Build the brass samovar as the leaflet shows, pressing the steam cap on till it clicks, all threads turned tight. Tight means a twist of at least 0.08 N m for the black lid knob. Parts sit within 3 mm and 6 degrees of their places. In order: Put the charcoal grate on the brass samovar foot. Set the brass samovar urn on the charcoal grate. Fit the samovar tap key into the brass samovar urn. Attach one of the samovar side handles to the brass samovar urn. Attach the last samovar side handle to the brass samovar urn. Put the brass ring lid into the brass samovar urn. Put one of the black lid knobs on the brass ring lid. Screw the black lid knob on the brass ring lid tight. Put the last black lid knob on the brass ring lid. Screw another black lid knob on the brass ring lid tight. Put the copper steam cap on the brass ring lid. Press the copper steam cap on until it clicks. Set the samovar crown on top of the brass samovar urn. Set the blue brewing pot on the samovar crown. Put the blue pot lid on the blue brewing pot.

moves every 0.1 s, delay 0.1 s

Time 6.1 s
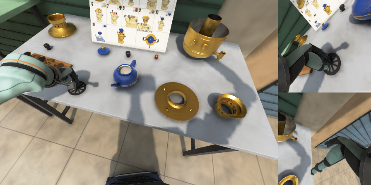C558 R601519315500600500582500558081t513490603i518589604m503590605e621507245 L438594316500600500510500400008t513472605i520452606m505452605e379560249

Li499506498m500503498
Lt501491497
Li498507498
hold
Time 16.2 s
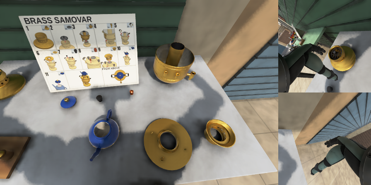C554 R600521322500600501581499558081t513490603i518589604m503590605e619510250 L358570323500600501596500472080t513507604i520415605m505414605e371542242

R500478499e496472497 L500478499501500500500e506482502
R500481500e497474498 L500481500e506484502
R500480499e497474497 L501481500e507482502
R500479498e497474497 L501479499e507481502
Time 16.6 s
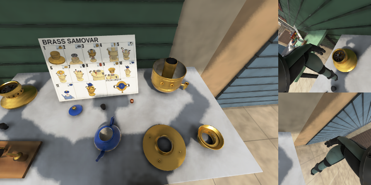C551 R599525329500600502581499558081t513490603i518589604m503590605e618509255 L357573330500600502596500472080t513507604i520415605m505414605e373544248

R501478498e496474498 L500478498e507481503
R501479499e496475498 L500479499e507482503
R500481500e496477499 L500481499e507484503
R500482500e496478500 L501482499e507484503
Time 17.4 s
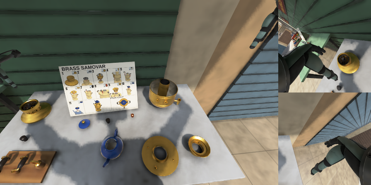C544 R598532343500600502581499558081t513490603i518589604m503590605e614513266 L356581344500600502596500472080t513507604i520415605m505414605e377553262

R501479500e495476500 L501479499e509482504
R500480500e495477500 L501480499e509482504
R500481500500500500500e496478500 L500481499e510483504
R500481500e495477500 L500480499499500500500e510482504
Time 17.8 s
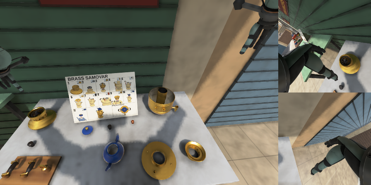C542 R597535350500600501581499558081t513490603i518589604m503590605e612514271 L355584350500600501596500472080t513507604i520415605m505414605e379556268

R500482500e495478500 L501482499e510484505
R500486500500500500500e497481501 L501486500e509487504
R500491500e498486501 L501491500e508492503
Re498493502 L500496499e506499503
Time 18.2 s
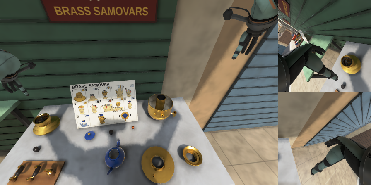C539 R596539355500600501581499558081t513490603i518589604m503590605e610514275 L355587355500600500596500472080t513507604i520415605m505414605e382559274

L500500499
hold
R500497499500500500500
hold
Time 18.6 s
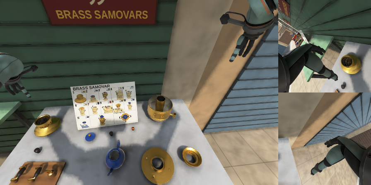C539 R596540356500600501581499558081t513490603i518589604m503590605e610514276 L355589355500600500596500472080t513507604i520415605m505414605e383560275

hold
B500495491
B500485476
B499474459
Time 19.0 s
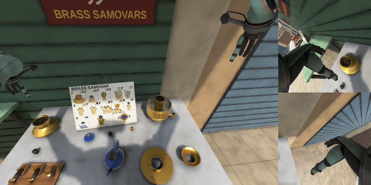C539 R597539356501600501581499558081t513490603i518589604m503590605e610514277 L355590356501600501596499472080t513507604i520415605m505414605e384560274

B499466446
B499462439
B498461439
B498465444
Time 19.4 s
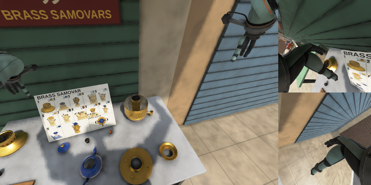C539 R597540356500600501581500558081t513490603i518589604m503590605e610514275 L355589356500600500596500472080t513507604i520415605m505414605e384560274

B499473455
B500483471
B500492487
B502492487
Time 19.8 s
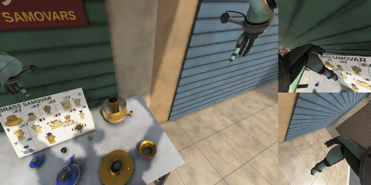C539 R595540356500600501581500558081t513490603i518589604m503590605e606514276 L353588355500600500596500472080t513507604i520415605m505414605e380560274

B505484474
B507474457
B509467445
B510462439
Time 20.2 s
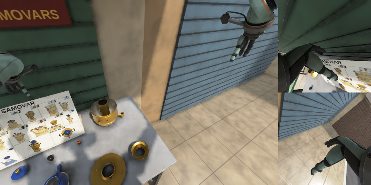C539 R597539356501600501581499558081t513490603i518589604m503590605e610514278 L356590356501600501596499472080t513507604i520415605m505414605e384560272

B510462439
B509466445
B507474457
B504484473
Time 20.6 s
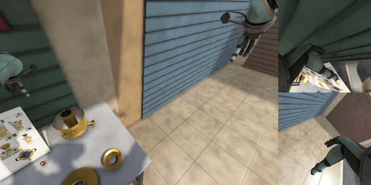C539 R596541355499600501581500558081t513490603i518589604m503590605e605514275 L354588355500600500596500472080t513507604i520415605m505414605e378559271

hold
hold
hold
hold
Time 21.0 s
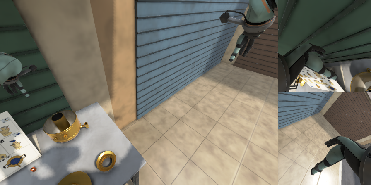C539 R596539356500600501581499558081t513490603i518589604m503590605e609513276 L354589355500600500596500472080t513507604i520415605m505414605e383560275

hold
hold
hold
hold
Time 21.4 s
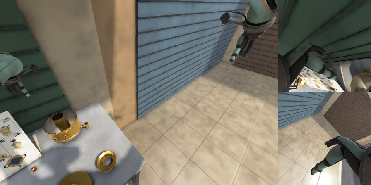C539 R596540356500600501581500558081t513490603i518589604m503590605e609514275 L354589355500600500596500472080t513507604i520415605m505414605e383560275

L499499497500500500500
L499499498
L505502498
L520512496500498500500
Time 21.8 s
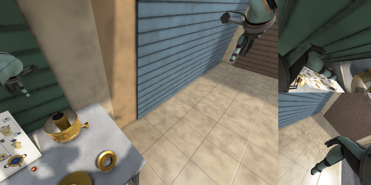C539 R596540356500600501581499558081t513490603i518589604m503590605e610514276 L355589355500600500596500472080t513507604i520415605m505414605e384560275

L534522494500496500500
L541528492500495500500
L543531491500494500500
L542534492500494499500
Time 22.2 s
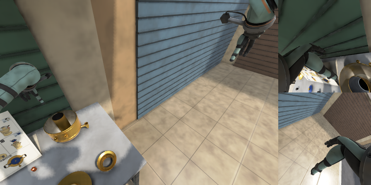C539 R596540356500600501581499558081t513490603i518589604m503590605e609514276 L369600353499600501598501478080t513507604i520415605m505414605e383566273

L539536493499495499500
L529536494499496500500
L518530496500497500500
L509516497
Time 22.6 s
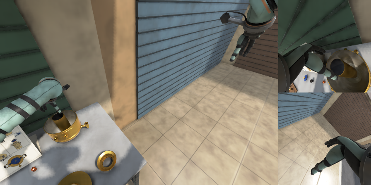C539 R596540356500600501581499558081t513490603i518589604m503590605e609514276 L384616350499600500599501485080t513507604i520415605m505414605e387576274

hold
hold
hold
hold
L500509500499501500500
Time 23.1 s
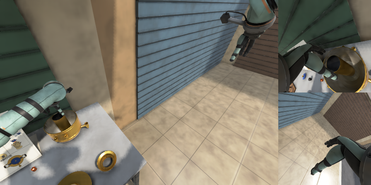C539 R596540356500600501581499558081t513490603i518589604m503590605e609514276 L385619350500600500599500486080t513507604i520415605m505414605e388578274

L500520501499502500500
L500523501
L500521499
L500517498
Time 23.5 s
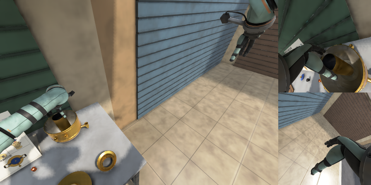C539 R596540356500600501581499558081t513490603i518589604m503590605e609514276 L385625351500600499599500484080t513507604i520415605m505414605e390581274

L500513499
L500506499
hold
hold
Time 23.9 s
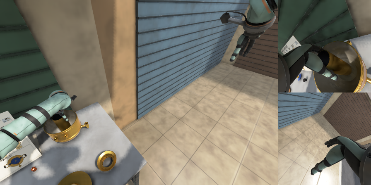C539 R596540356500600501581499558081t513490603i518589604m503590605e609514276 L385632351500600499599500484080t513507604i520415605m505414605e391583274

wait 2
Lt500494500i500506500m500505500
L500499499
Li500505500m500505500
Lt500496500i500505500m500505500
L500498498t500495500i500505500m500505500
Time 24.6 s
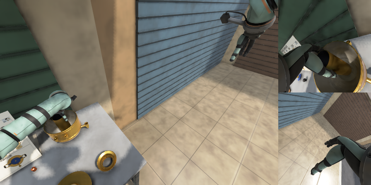C539 R596540356500600501581499558081t513490603i518589604m503590605e609514276 L385632351500600499599500484068t513501605i520421605m505419605e391583274

Lt500495500i500505500m500505500
Lt500495500i500505500m500505500
Lt500495500i500505500m500505500
Lt499500500i500501500m500505500
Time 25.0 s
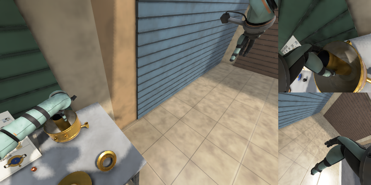C539 R596540356500600501581499558081t513490603i518589604m503590605e609514276 L385632351500600499599500484059t513497604i520426605m505424605e391583274

Lm500505500
Lt500493500i500504500m500502500
Lt501478498i499511500m500508499
Lt503465494i499517499m500514497
Lt503463492i498518498m500517496
Lt503463491i498520497m500518496
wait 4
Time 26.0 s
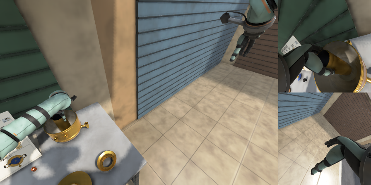C539 R596540356500600501581499558081t513490603i518589604m503590605e609514276 L385632351500600499599500484052t512493605i520428605m505429605e391583274

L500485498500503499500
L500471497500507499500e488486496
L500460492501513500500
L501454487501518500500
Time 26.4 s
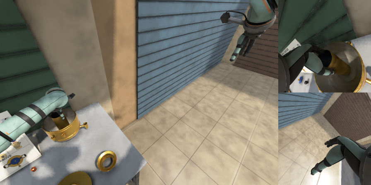C539 R596540356500600501581499558081t513490603i518589604m503590605e610513275 L386626349500600499597499477051t513493605i520428605m505430605e389581272

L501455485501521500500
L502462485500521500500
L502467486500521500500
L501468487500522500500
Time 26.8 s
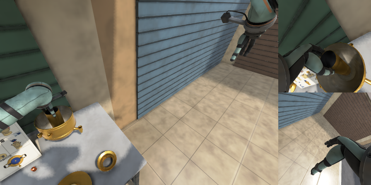C539 R596539356500600501581499558081t513490603i518589604m503590605e610514275 L386611344500600500585500448050t513493605i521428605m505431605e378574263

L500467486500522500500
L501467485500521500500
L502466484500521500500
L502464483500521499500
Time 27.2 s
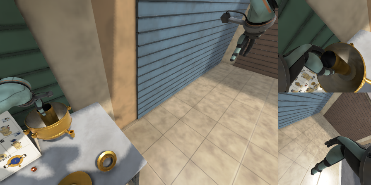C539 R596539356500600501581499558081t513490603i518589604m503590605e610514275 L386599338499600500564500423050t513493605i521428605m505431605e371566253

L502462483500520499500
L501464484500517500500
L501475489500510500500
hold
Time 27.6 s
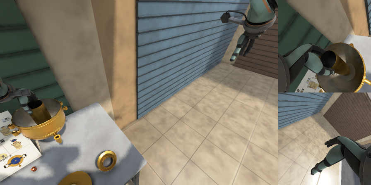C539 R596539356500600501581499558081t513490603i518589604m503590605e610514276 L386586332499600500540500408050t512493605i521428605m505431605e367558244

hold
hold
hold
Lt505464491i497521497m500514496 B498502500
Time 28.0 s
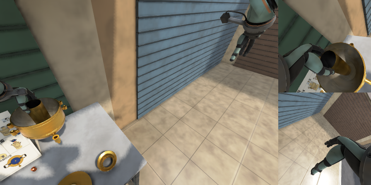C539 R596539356500600501581499558081t513490603i518589604m503590605e610514275 L386585332500600500539500408050t512493605i521428605m505431605e366557242

B495507500
B492512500
B488517499
B484521499
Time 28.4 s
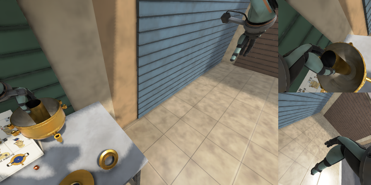C539 R596540355500600501581500558081t513490603i518589604m503590605e610513275 L386585331499600500539500408050t514493605i520428605m505432605e366556242

B481526500
B479530500
Lt501464491 B476534499
L500496498 B473538499
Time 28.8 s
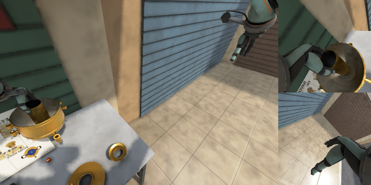C539 R596539356500600501581499558081t513490603i518589604m503590605e611513276 L386585331500600500539500408050t514493605i520428605m505432605e367556243

B470541500
B467544500
B465548499
B464551499
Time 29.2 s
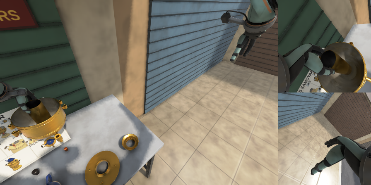C539 R596540355500600501581500558081t513490603i518589604m503590605e612513277 L386585331500600500539500408050t513493605i520428605m505432605e368557244

B462553499
B460555499
B459556499
L501494498 B459558499
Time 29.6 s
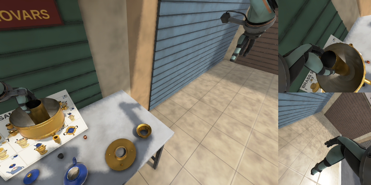C539 R596539356500600501581499558081t513490603i518589604m503590605e613514278 L386586331500600500539500408050t513493605i520428605m505431605e369557244

B458559499
B458559499
B458558499
B458558499
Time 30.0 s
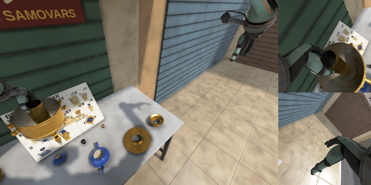C539 R596539356500600501581499558081t513490603i518589604m503590605e613514278 L386585331500600500539500408050t513493605i520428605m505432605e369557245

B459557499
B460556499
B460554499
B462552499
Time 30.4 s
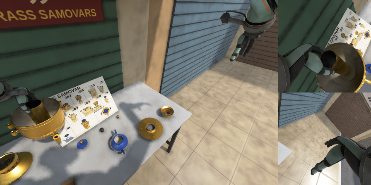C539 R596539356500600501581499558081t513490603i518589604m503590605e613514278 L386586332500600500539500408050t513493605i520428605m505432605e369557245

B464550499
B466547500
B468544500
B471541499
